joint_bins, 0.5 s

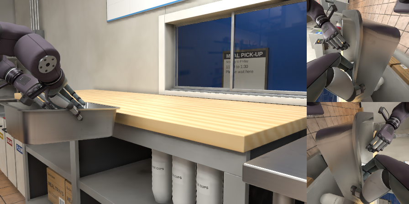R joints -1 -31 21 126 26 44 -101, 404 -125 410, 69 1 -72, -1 100 0, 0, tips 16 36 139, 19 48 140, 4 47 140, -12 46 136, -27 46 121. L joints -1 -30 24 126 25 42 -98, 405 107 410, 69 0 -72, 1 100 0, 0, tips 16 -36 139, 21 -47 141, 5 -47 140, -12 -46 136, -27 -46 121. Torso joints 243. Camera 54 -863 537, 66 74 -11, 75 -66 -1

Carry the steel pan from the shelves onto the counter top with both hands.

128 128 128 128 128 128 128 0 128 128 128 128 128 128 128 128 128 128 128 128 128 128 128 127 128 128 128 128 128 128 0 128 128 128 128 128 128 128 128 128 128 128 128 128 128 128 164
